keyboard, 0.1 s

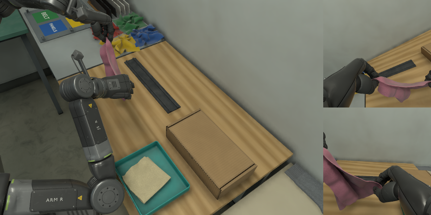R -143 618 630, -4 83 56, 96 -12 25, 0, tips 16 46 121, 21 57 125, 4 55 124, -13 52 122, -28 54 110. L -196 520 760, 11 99 -3, -74 6 -67, 0, tips 10 -50 120, 18 -54 126, 4 -57 126, -13 -48 122, -27 -51 109. Base. Camera 841, 0 76 65, 100 0 0

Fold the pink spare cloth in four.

R> a1 r2 s2 k2 q2 l1 L> a4 f2 k1 e2
